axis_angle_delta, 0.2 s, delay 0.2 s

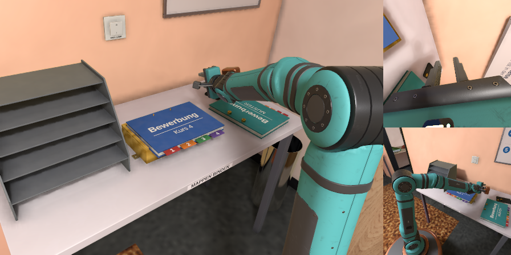R 753 -428 161, 88 -37 -29, 34 5 94, 29. Base. Camera 59 382 641, 56 -62 -56, -70 -70 8

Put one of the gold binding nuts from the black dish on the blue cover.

position: 1.4 -5.8 -3.4; rotation: -0.04 0.89 -0.46 27.0
